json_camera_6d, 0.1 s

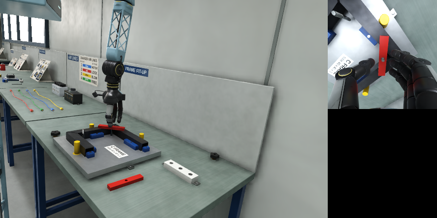R -277 63 1145, -9 95 30, 3 -30 95, 41, tips 0 -33 176, 30 31 178, 0 31 178, -30 31 178. Camera 481, 10 -97 -24
{"arm": {"position": [-0.277, 0.063, 1.145], "rotation": [-0.995, -0.097, 0.001, 0.030, -0.295, 0.955], "gripper": 0.041, "thumb": [0.000, -0.033, 0.176], "index": [0.030, 0.031, 0.178], "middle": [0.000, 0.031, 0.178], "ring": [-0.030, 0.031, 0.178]}}

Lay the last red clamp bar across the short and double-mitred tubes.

{"arm": {"position": [-0.259, 0.053, 1.100], "rotation": [-0.993, -0.086, -0.075, -0.047, -0.298, 0.954], "gripper": 0.042, "thumb": [0.000, -0.034, 0.176], "index": [0.030, 0.032, 0.178], "middle": [0.000, 0.032, 0.178], "ring": [-0.030, 0.032, 0.178]}}
